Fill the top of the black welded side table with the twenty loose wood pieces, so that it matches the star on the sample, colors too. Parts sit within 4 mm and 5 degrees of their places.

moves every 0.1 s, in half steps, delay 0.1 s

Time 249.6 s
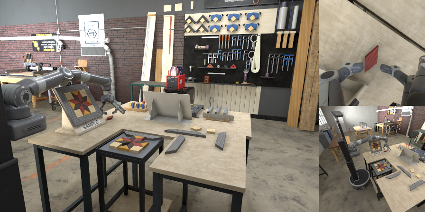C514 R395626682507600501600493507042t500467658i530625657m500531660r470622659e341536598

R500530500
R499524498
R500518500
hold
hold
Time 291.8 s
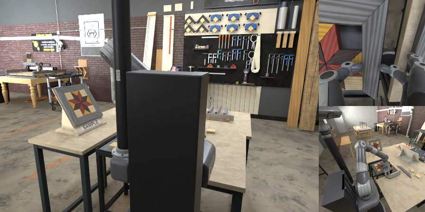C514 R488631539503600499592496461041t500466658i530602673m500530660r470602673e455500468

hold
Rt500502499m500497499
Rt500499500m500499500
Rt500498500m500502500
Rt500497500m500503500
Ri500510494m500504500r500510494
Rt500499500i500515490m500503500r500515490
Ri500516489r500516489
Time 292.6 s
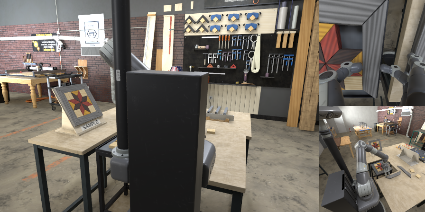C514 R488630539503600499592496461045t500464658i530604672m500532660r470605671e455500468

Ri500513491r500512491
Ri500509493r500508494
Rr500505496
hold
R503490500t500498502i500501499m500503503
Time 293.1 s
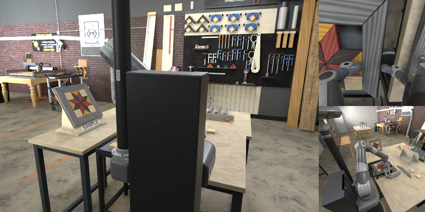C514 R488630539503600499592496461047t500463658i530623658m500534660r470624658e455500468

R504472502i500501499
R524462515m500502502
R555462533502498499500
R579474548502498499500t500500501
R588490553504498499500
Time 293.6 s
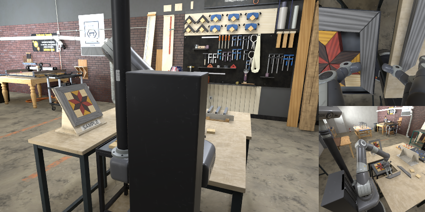C514 R494623542504600499592496462052t500462660i530625657m500537663r470624657e459496469

R590498555504496499500
R590500555503496498500e544520557
R590502555503496498500e544524554
R590500555504496499500e548522554
R591500554504498499500t500499500
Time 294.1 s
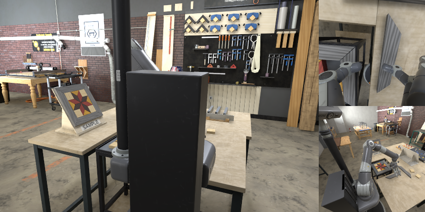C514 R519622558505600502594496465052t500462661i530625657m500537663r470624657e472500485

R591500554504498499500
R590502555504496499500
R590500555506496498500
R591500554
R590500555504498499500
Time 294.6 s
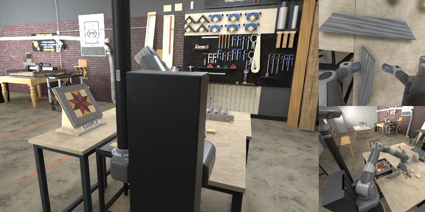C514 R544622573506600505595496468053t500461661i530625657m500537663r470624657e489507499

R590502555506496498500
R588502553
R588500553506498498500
R591500556506496498500
R588500553506496498500
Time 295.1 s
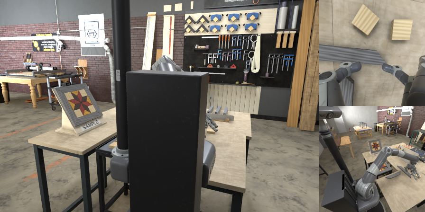C514 R569623589507599508595495471053t500461661i530625657m500537663r470624657e509518510

R584502551
R576500547504498499500
R563500540504496499500
R545502529
R526506518
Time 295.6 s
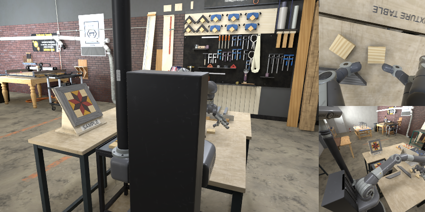C514 R592623602508599510596495474053t500461661i530625657m500537663r470624657e533533514

R513506510503500498500
hold
hold
hold
R500500500
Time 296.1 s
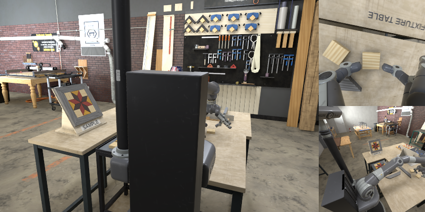C514 R595624604509599512596494474053t500461661i530625657m500537663r470624657e538537514

hold
hold
R500510500
R500522500
R501528502501498502500
R501526502
